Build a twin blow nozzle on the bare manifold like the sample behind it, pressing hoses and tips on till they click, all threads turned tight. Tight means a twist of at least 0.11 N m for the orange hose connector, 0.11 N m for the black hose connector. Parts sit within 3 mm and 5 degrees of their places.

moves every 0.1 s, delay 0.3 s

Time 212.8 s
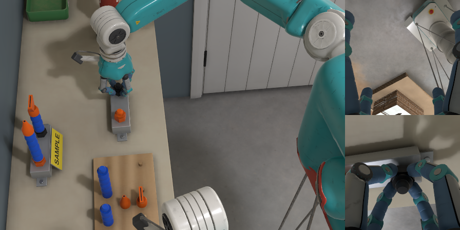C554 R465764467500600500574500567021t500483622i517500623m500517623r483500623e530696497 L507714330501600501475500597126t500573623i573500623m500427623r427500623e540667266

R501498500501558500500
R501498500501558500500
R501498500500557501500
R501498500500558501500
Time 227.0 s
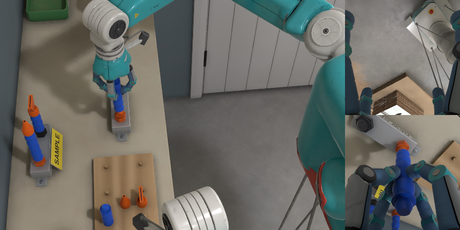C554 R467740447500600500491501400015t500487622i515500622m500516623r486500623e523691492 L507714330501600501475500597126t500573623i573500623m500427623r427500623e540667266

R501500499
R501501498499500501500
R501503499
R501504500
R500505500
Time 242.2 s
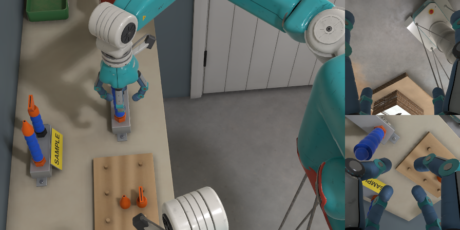C554 R473732431500600500506500400039t500474623i527500623m500526623r474500623e518688487 L507714330501600501475500597126t500573623i573500623m500427623r427500623e540667266

R512529452500472500500
R511526459499477500500
R509522468499482500500
R506516480500488500500
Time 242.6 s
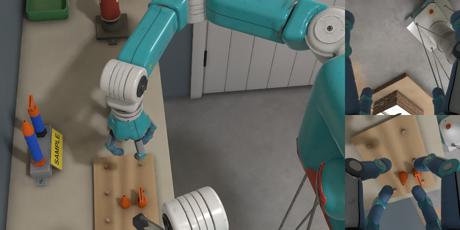C554 R478744408500600500553500415039t500474623i527500623m500526623r474500623e509698473 L507714330501600501475500597126t500573623i573500623m500427623r427500623e540667266

R504510488500493501500
R502504495
hold
hold
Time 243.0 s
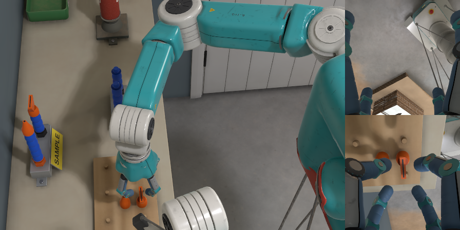C554 R481754394501600500575500433039t500474623i527500623m500526623r474500623e505704462 L507714330501600501475500597126t500573623i573500623m500427623r427500623e540667266

R501504501
R501510502
R501517502
R501522502
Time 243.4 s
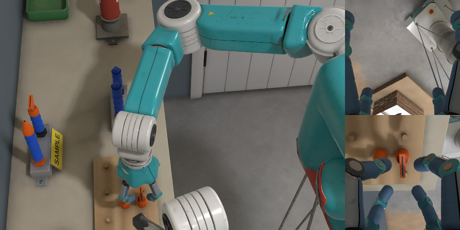C554 R482756392500600500576500435039t500474623i527500623m500526623r474500623e504705461 L507714330501600501475500597126t500573623i573500623m500427623r427500623e540667266

R501522501
R501519500t500503500i497500500m500497500r504500500
R501513500t500504500r505500500
R502507500i496500500m500496500
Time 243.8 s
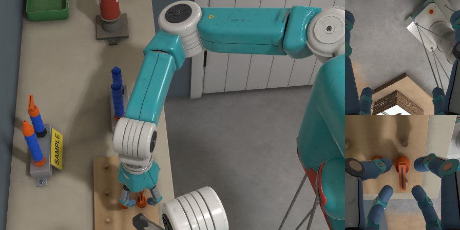C554 R481763393500600500576500435039t500474623i527500623m500526623r474500623e506709461 L507714330501600501475500597126t500573623i573500623m500427623r427500623e540667266

R501502500499500500500t500504500i496500500m500496500r505500500
Rt500504500r505500500
Ri496500500m500496500r505500500
Rt500504501i496500501m500496501r505500500
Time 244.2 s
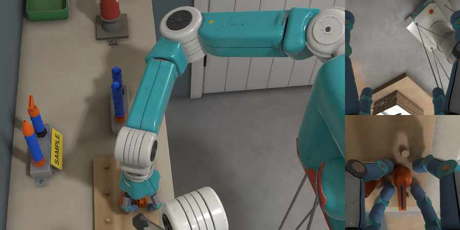C554 R482770393500600500576500435033t500477623i524500623m500524623r477500623e507712461 L507714330501600501475500597126t500573623i573500623m500427623r427500623e540667266

Rt500504501r505500500
Rt500504500i496500500m500496500r505500500
R501498500t500506500i494500500m500494500r503500500
R501492501t500502499i497500499m500497499r503500499
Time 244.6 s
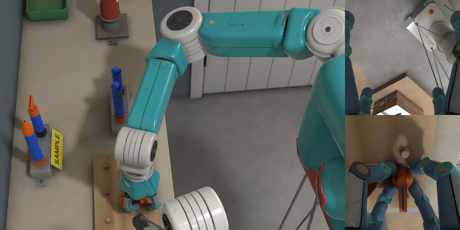C554 R482770393500600499576499435024t500481623i520500623m500519623r483500623e507712461 L507714330501600501475500597126t500573623i573500623m500427623r427500623e540667266

R500484502t500511494i484500492m500484492r517500491
R499471506t500522485i469500478m500469478r531500477
R498460512t500530476i460500464m500460464r540500462
R495454522
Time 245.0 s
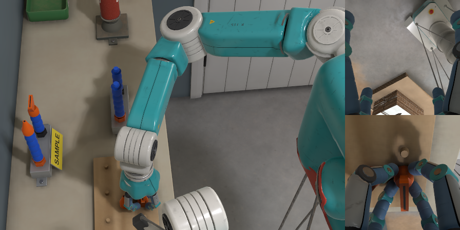C554 R482770393500600499576499435020t500484624i518500624m500518624r484500624e507712461 L507714330501600501475500597126t500573623i573500623m500427623r427500623e540667266

R492451532t500529478r539500464
R491455540i461500466
R490460546501500500500
R489466550
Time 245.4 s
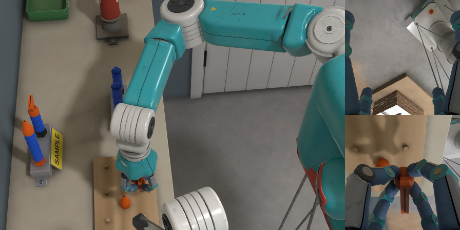C554 R481756397500600499576499435016t500486622i516500622m500516623r487500622e506703467 L507714330501600501475500597126t500573623i573500623m500427623r427500623e540667266

R487470553
R487476555
R488480556
R487485558
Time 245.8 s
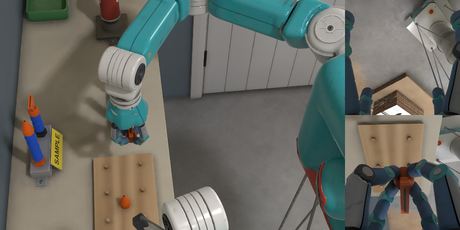C554 R476737417500600500576500435016t500486622i516500622m500516623r487500622e512692480 L507714330501600501475500597126t500573623i573500623m500427623r427500623e540667266

R487492558501500500500
R487502557
R488511552
R491520540
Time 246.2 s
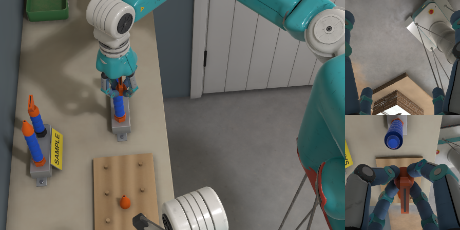C554 R470728442500600500576500435016t500486622i516500622m500516623r487500622e522684491 L507714330501600501475500597126t500573623i573500623m500427623r427500623e540667266

R495524526
R498521513
R500514504
R501506500
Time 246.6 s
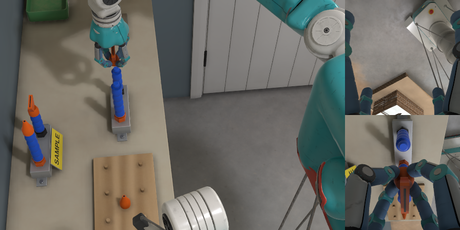C554 R465733463500600500576500435016t500486622i516500622m500516623r487500622e529683497 L507714330501600501475500597126t500573623i573500623m500427623r427500623e540667266

R501501500
R501499500
hold
hold
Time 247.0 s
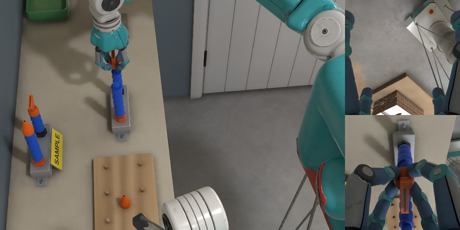C554 R464740467500600500576500435016t500486622i516500622m500516623r487500622e530685498 L507714330501600501475500597126t500573623i573500623m500427623r427500623e540667266

R502500500498500499500
R503502501497501498500
R502504501498501498500
R501505501499500499500t500528479m500461464
R501505500
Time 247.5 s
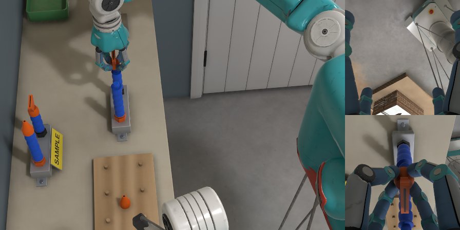C554 R464740467501600499576498435016t500486622i516500622m500516623r487500622e530685498 L507714330501600501475500597126t500573623i573500623m500427623r427500623e540667266

R501504500
R501504500
R501505500
R501506500
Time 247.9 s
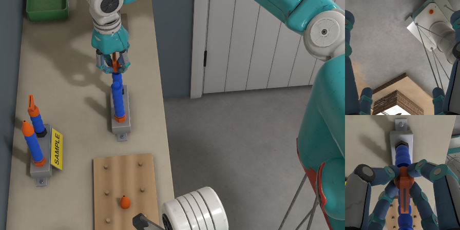C554 R465743467502600497576496435016t500486622i516500622m500516622r487500622e530686498 L507714330501600501475500597126t500573623i573500623m500427623r427500623e540667266

R501508500
R501510500
R501512500
R501513500
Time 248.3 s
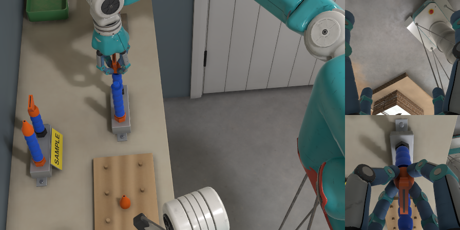C554 R465744467502600497576497435016t500486622i516500622m500516622r487500622e530687498 L507714330501600501475500597126t500573623i573500623m500427623r427500623e540667266

R501515500t500529478m500461466
R501517500
R501515500
R501518500
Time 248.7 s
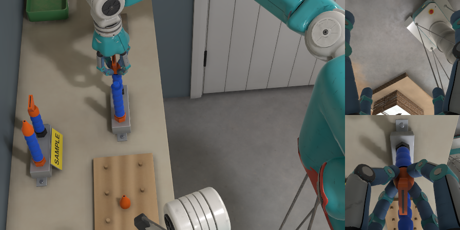C554 R465744467501600497576497435016t500486622i516500622m500515622r487500622e530687498 L507714330500600501475499597126t500573623i573500623m500427623r427500623e540667266

R501520500
R498500501500500500500
hold
hold
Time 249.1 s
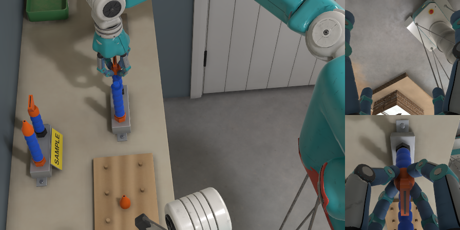C554 R464745467501600497575498434016t500486622i516500622m500516622r487500622e530688498 L508714330500600501475499597126t500573623i573500623m500427623r427500623e540667266

hold
hold
hold
R499500501
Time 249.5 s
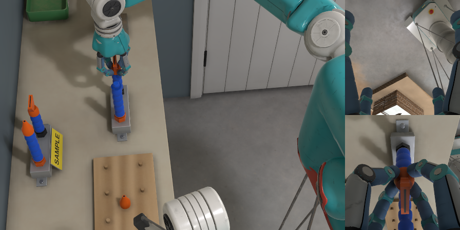C554 R464745467501600498576498434016t500487622i516500622m500516622r487500622e530688498 L507714330501600501475500597126t500573623i573500623m500427623r427500623e540667266

R499498501
hold
R499498501500500500500
hold
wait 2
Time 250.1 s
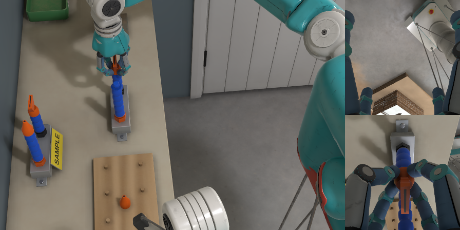C554 R464745467501600497576497435016t500487622i516500622m500516622r487500622e530687498 L507714330501600501475500597126t500573623i573500623m500427623r427500623e540667266

R500499500
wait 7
Rt500521487i469500479m500469478r530500478
Rt500507496i490500495m500489495r510500495
R499499501t500499500i501500500m500501500r499500500
Rt500498500i502500500m500502500r498500500
Rt500497500i502500500m500502500r497500500
Rt500496500i503500500m500503500r496500500
Rt500491500i509500500m500508500r490500500
Ri508500500m500509499
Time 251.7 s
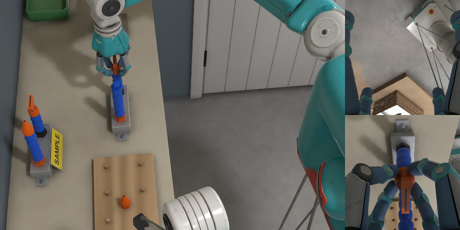C554 R464745467501600497576497435021t500484622i519500623m500519623r484500623e530687498 L507714330501600501475500597126t500573623i573500623m500427623r427500623e540667266

Rt500494500i504500500m500506499
Ri501500500m500502500r496500500
hold
hold
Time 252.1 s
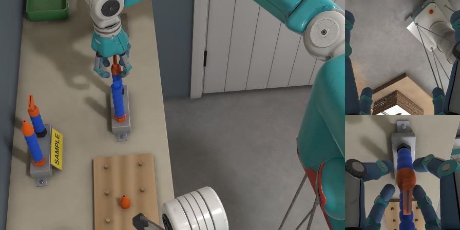C554 R464745467501600497576497435035t500477622i526500623m500525623r477500623e530687498 L507714330501600501475500597126t500573623i573500623m500427623r427500623e540667266

R501497500
R501490499m500499500
R501481496
R501470488
R503464477500501500500 L501499500
R505469460500503500500
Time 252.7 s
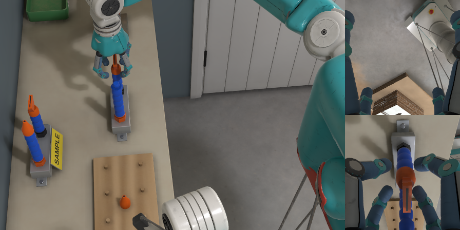C554 R464744467501600497576497435040t500474622i527500623m500527623r473500623e530687498 L507714330501600501475500597126t500573623i573500623m500427623r427500623e540667266

R506479446500505500500
R507492439500509500500
R507503437500512500500
R508511437501516500500
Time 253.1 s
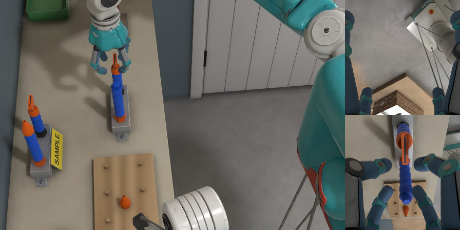C554 R465731457501600497574498433039t500474622i527500623m500527623r473500623e527684495 L507714330501600501475500597126t500573623i573500623m500427623r427500623e540667266

R508516439501519500500
R508521440500521500500
R507525443500522500500
R507529446501521501500
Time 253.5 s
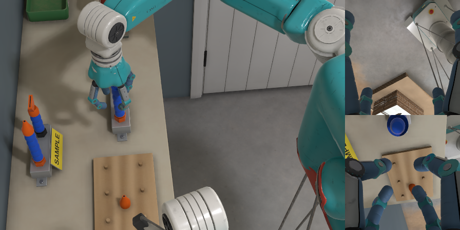C554 R468731430501600498562498421039t500474622i527500623m500527623r473500623e516689484 L507714330501600501475500597126t500573623i573500623m500427623r427500623e540667266

R507532450501519501500
R505532461500515500500
R504529474500511500500
R503523486500508500500
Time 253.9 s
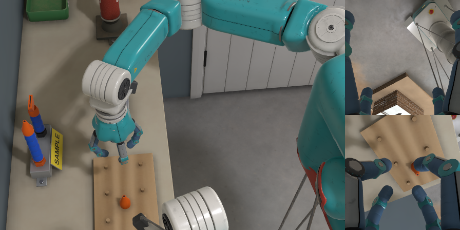C554 R470743405500600500535500406039t500474622i527500623m500527623r473500623e506697468 L507714330501600501475500597126t500573623i573500623m500427623r427500623e540667266

R502514494500504501500
R501506499500502501500
hold
hold
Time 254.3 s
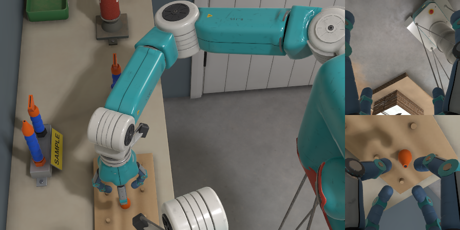C554 R472755393500600500517500401039t500474622i527500623m500527623r473500623e503705458 L507714330501600501475500597126t500573623i573500623m500427623r427500623e540667266

R501499500
R502506500
R503514500
R503521500
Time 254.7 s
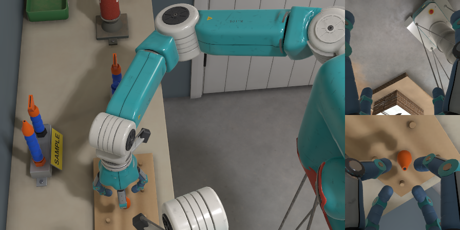C554 R471757392500600500515500401039t500474622i527500623m500527623r473500623e504706457 L507714330501600501475500597126t500573623i573500623m500427623r427500623e540667266

R503523500499500499500t500503500i496500500m500496500r503500500
R502519500r504500500
R502512501t500503500i495500500m500496500
R501504500t500503500i495500500m500496500r504500500
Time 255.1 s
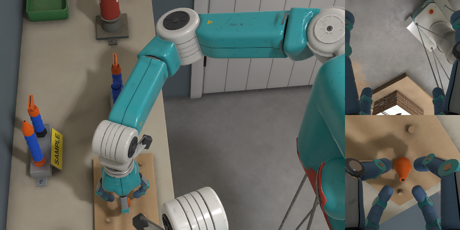C554 R472765392500600500515500401039t500474622i527500623m500526623r473500623e504709457 L507714330501600501475500597126t500573623i573500623m500427623r427500623e540667266

Rt500503500i495500500m500496500r504500500
Rt500503500i495500500m500496500r504500500
Rt500503501i495500500m500495500r504500500
Rt500503501i495500500m500495500r504500500
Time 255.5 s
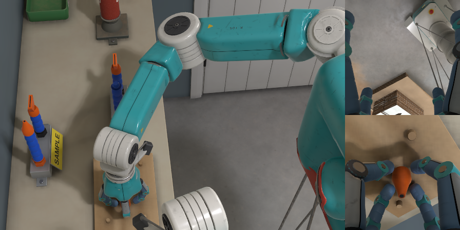C554 R472769392501600499515499401030t500478622i521500623m500522623r478500623e505712457 L507714330501600501475500597126t500573623i573500623m500427623r427500623e540667266

Rt500504500i495500500m500495500r504500500
R501499501t500505500i499500500m500497500r499500500
R501498501t500505498i492500496m500492497r507500497
R501493501t500515491i477500485m500477485r523500486
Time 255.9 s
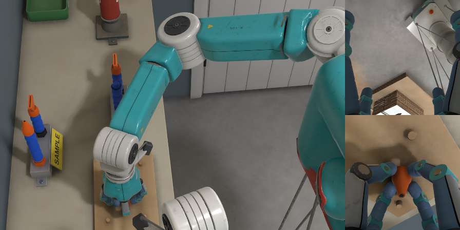C554 R472769392500600499515499401023t500481623i517500623m500517623r481500623e505712457 L507714330501600501475500597126t500573623i573500623m500427623r427500623e540667266

R500485502t500525482i465500471m500464471r536500473
R499473509t500529478i461500464m500461464r539500466
R499464518i462500465m500462465
R498459530i462500466r538500467
R497457539501500500500m500462466
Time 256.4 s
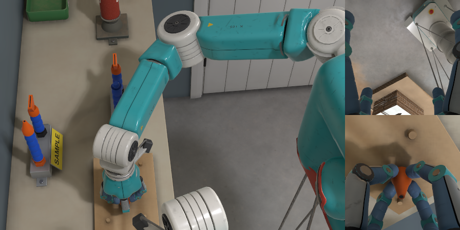C554 R472767393500600499515499401017t500484622i514500622m500515622r484500622e505711458 L507714330501600501475500597126t500573623i573500623m500427623r427500623e540667266

R496459544
R495461546
R496465548
R496467550
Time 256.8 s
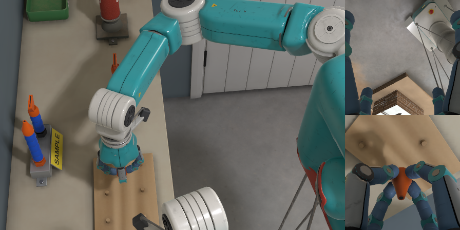C554 R471750404500600500515500401016t500485622i514500622m500515622r484500622e507702468 L507714330501600501475500597126t500573623i573500623m500427623r427500623e540667266

R496471551
R495475550
R496482544
R497490535501500500500
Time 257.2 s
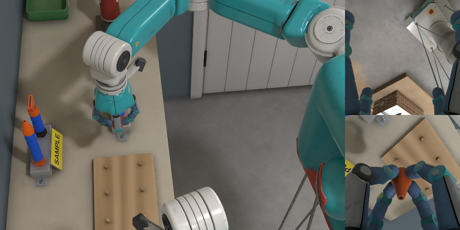C554 R469735425500600500515500401016t500485622i514500622m500515622r484500622e514691482 L507714330501600501475500597126t500573623i573500623m500427623r427500623e540667266

R498498523
R500504512
R500503505
hold
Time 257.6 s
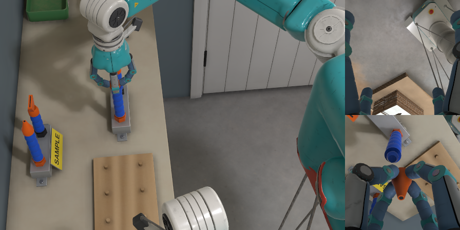C554 R467728444500600500515500401016t500485622i514500622m500515622r484500622e522685491 L507714330501600501475500597126t500573623i573500623m500427623r427500623e540667266

R501499500
hold
hold
hold
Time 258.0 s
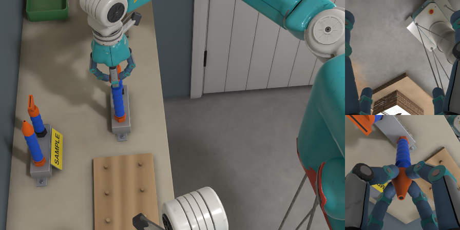C554 R467729447500600500515500401016t500485622i514500622m500515622r484500622e523685492 L507714330501600501475500597126t500573623i573500623m500427623r427500623e540667266

R501500500
R502501500499500501500
R502503500i462501467
R502504500
R501505500
R501505500
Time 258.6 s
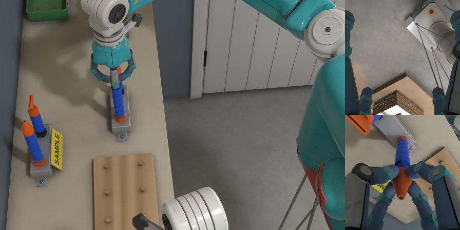C554 R467730447499600500516500401016t500485622i514500622m500515622r484500622e523685493 L507714330501600501475500597126t500573623i573500623m500427623r427500623e540667266

R501504500
R501504500
R501505500
R501507500
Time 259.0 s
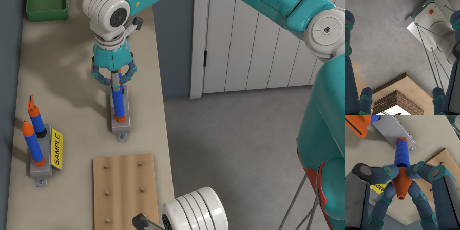C554 R467732447499600500515500401016t500485622i514500622m500515622r484500622e524686493 L507714330501600501475500597126t500573623i573500623m500427623r427500623e540667266

R501508500
R501510500
R500512500
R500514500i462501467r538501468
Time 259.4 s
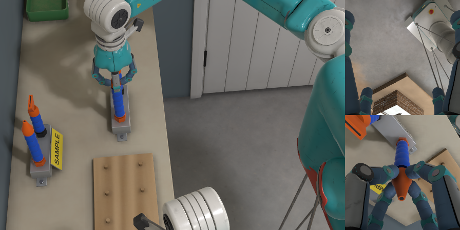C554 R468733447499600500515500401016t500485622i514500622m500515622r484500621e524686493 L507714330501600501475500597126t500573623i573500623m500427623r427500623e540667266

R501515500
R501517500
R501516500
R499500501500500500500
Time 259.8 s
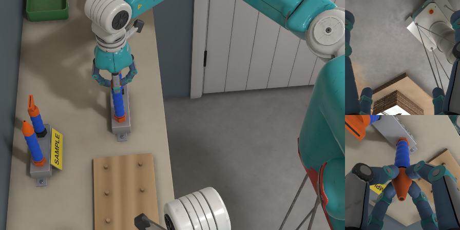C554 R468734447498600500515500401016t500485622i514500622m500514622r484500621e524687493 L507714330500600501475499597126t500573623i573500623m500427623r427500623e540667266

R500500500500500499500
R499501500
hold
hold
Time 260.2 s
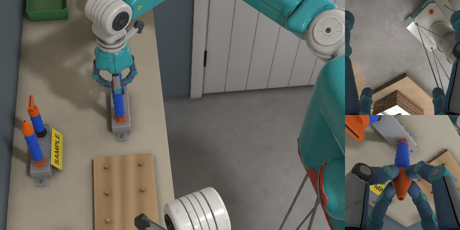C554 R467735447498600500515500401016t500485622i514500622m500514622r484500621e524687493 L507714330501600501475500597126t500573623i573500623m500427623r427500623e540667266

hold
R501498500500499499500
R501496500
R500496500500500500500
R501496500i462500465
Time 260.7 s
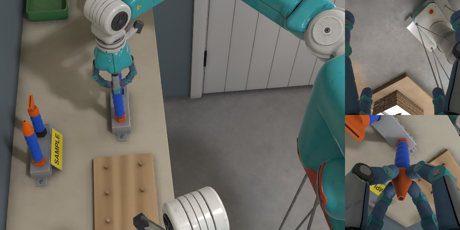C554 R467735447499600500515500401016t500485622i514500622m500514622r484500621e524687493 L507714330501600501475500597126t500573623i573500623m500427623r427500623e540667266

hold
hold
hold
R501498500
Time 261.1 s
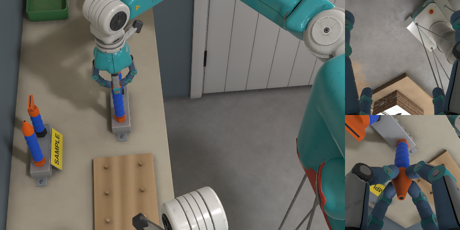C554 R467735447500600500516500401016t500485622i514500622m500514622r484500621e524687493 L507714330501600501475500597126t500573623i573500623m500427623r427500623e540667266

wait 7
Rt500521487i470500478m500470478r530500479
Rt500506497i490500496m500490496r510500496
R501497500t500499500i501500500m500501500r499500500
Rt500498500i502500500m500502500r498500500
Rt500497499i502500499m500503499r498500499
Rt500496499i504500499m500504499r497500499
Rt500486500i516500500m500515500r486500500
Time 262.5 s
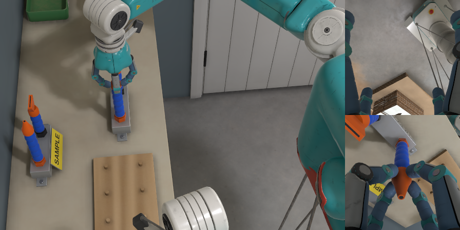C554 R467734447499600500516500401019t500483622i515500623m500516623r483500622e524687493 L507714330501600501475500597126t500573623i573500623m500427623r427500623e540667266

Rt500488501i516500501m500514501r487500501
Rt500491501i512500501
hold
hold
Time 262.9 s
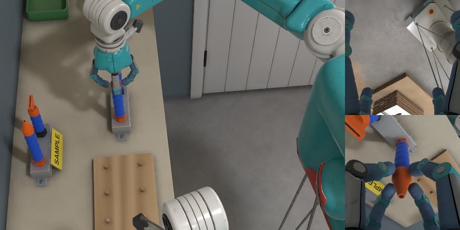C554 R467734447499600500516500401031t500477622i521500622m500522622r478500622e524687493 L507714330501600501475500597126t500573623i573500623m500427623r427500623e540667266

R501499500
R501498500
R501493500
R502484500
R505474501
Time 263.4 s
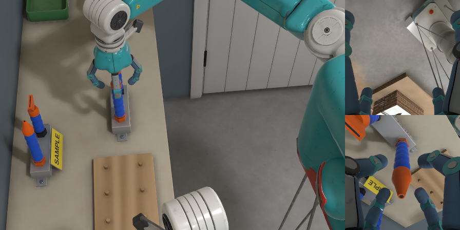C554 R467734447499600500516500401050t500468623i533500623m500532623r468500623e524687493 L507714330501600501475500597126t500573623i573500623m500427623r427500623e540667266

R511467503t500497500i503500500m500504500r496500500
R524465507
R537466510
R544471512
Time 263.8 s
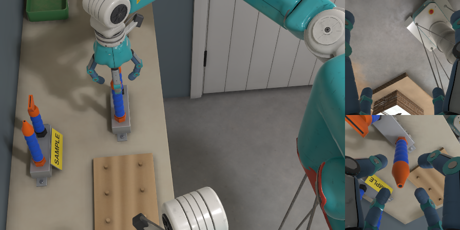C554 R468728447499600500516500401051t500468623i533500623m500532623r468500623e524684493 L507714330501600501475500597126t500573623i573500623m500427623r427500623e540667266

R544476511
R538483510
R530489508
R521494505499500499500
